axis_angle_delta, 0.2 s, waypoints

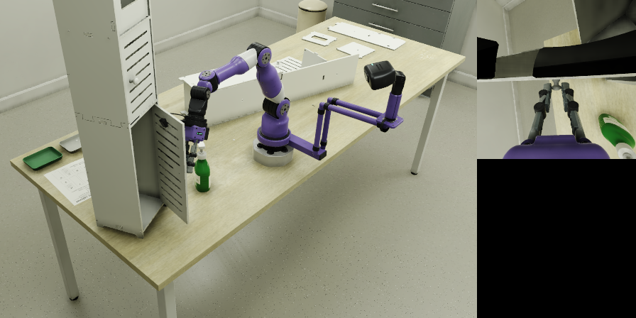R 450 44 211, 52 24 -82, -10 -93 -34, 17. Camera 1178 879 1043, -61 -54 -59, -68 74 2

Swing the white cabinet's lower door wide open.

position: -1.6 -0.4 0.0; rotation: -0.17 -0.02 0.98 8.6; gripper: 1.4
